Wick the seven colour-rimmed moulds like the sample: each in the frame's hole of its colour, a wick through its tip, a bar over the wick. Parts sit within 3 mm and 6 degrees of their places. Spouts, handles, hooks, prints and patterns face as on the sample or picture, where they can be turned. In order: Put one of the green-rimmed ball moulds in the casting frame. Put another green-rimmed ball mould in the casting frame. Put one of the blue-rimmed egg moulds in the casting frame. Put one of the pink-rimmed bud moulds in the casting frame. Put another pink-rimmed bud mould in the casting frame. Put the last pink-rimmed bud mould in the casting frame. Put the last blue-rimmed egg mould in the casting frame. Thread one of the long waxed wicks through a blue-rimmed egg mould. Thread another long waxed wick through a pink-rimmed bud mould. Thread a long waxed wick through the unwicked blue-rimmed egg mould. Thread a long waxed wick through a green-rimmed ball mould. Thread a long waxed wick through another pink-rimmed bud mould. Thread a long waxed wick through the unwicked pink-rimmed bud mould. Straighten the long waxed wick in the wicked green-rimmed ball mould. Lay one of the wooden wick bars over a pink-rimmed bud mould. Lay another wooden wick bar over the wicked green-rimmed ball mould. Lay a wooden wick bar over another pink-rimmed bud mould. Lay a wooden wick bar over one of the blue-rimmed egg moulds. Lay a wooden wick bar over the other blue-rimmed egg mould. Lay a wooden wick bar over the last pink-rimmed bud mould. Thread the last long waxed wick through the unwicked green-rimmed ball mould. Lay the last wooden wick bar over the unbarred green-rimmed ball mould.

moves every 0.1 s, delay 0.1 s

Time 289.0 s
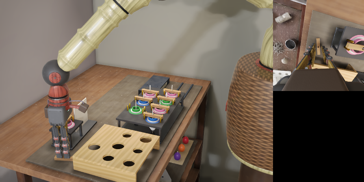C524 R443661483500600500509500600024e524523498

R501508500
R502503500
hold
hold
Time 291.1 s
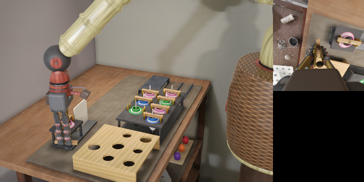C524 R445646485499600500509500600013e527513499

R537476535500506499500
R543485541500507499500
R543486542500507499500
R543486541500507499500
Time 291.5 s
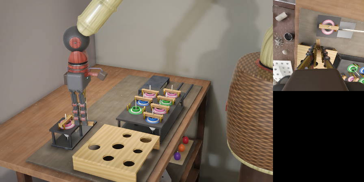C524 R459637499499600500517501598013e535495506

R544486541500507499500
R544485541501507499500
R543485541501507499500
R543486540501507499500
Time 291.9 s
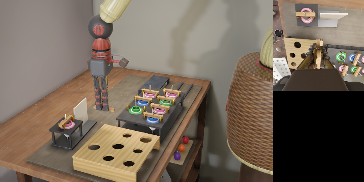C524 R476631516499600499527501596013e544483515

R542487540500506499500
R539489537500506499500
R532493531500506499500
R522500521501504499500
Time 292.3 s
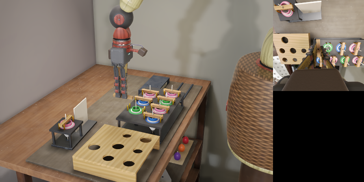C524 R492627531499600499536501593013e554474524

R513506512
R506506505
hold
hold
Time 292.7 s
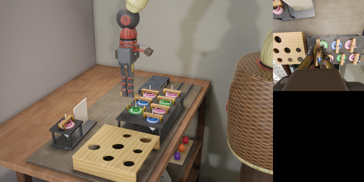C524 R496629536500600500538500593013e556473527

hold
hold
hold
hold
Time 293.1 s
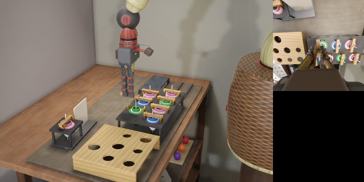C524 R496629536500600500538500593013e556473527

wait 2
R507501504
R513505507
R516509509
R514511508
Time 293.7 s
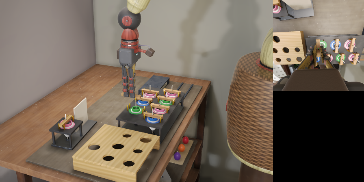C524 R498630537500600500538500593013e556473528

R509513505
R504515502
R502516501
R502517500
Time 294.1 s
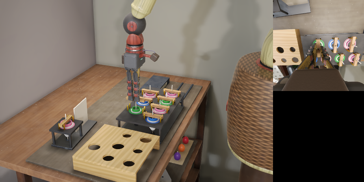C524 R502636539500600500538500593013e555476530

R502515500500500501500
R502513500
R502506501
hold
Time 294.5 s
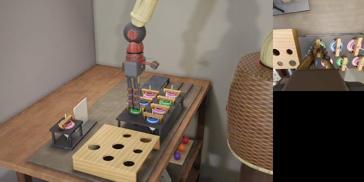C524 R502643539500600500538500593013e551481531

hold
R501500501500500500511
hold
hold
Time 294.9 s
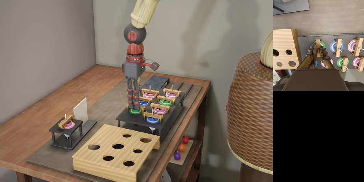C524 R502644539500600500538500593013e551481531

hold
hold
R502499500
hold
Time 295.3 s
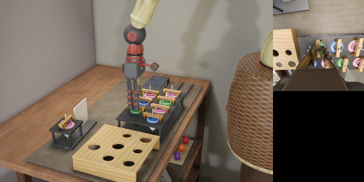C524 R502644539500600500538500593024e551482531

R502498500
R501497501
R501491501
R501484501
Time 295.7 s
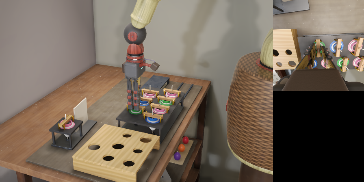C524 R502644539500600500538500593024e551481531

R502472501
R504463502
R510456509
R517455516
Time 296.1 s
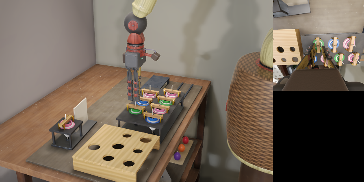C524 R502632540500600500538500593024e556474530

R524456523
R527460526
R525466524
R521472520
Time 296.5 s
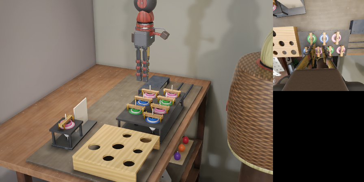C524 R512615549499600500538501593024e570462532

R516479515
R511486510
R505492505
hold
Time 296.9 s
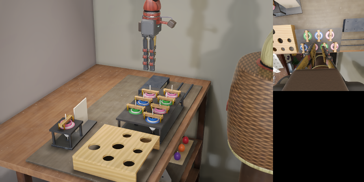C524 R517608554500600500538500593024e579456533

hold
R502499501
hold
hold
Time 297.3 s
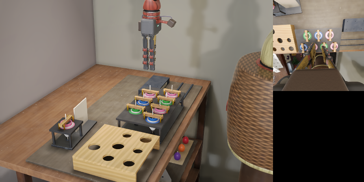C524 R517608555500600500538500593024e579456533

hold
R502499501
hold
hold
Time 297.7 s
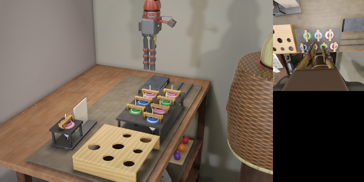C524 R517608555500600500538500593024e579456533

hold
hold
hold
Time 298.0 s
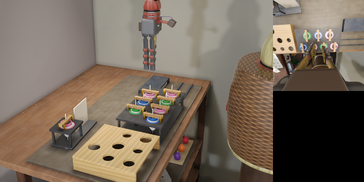C524 R517608555500600500538500593024e579456534

hold
hold
hold
R501498500
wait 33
done
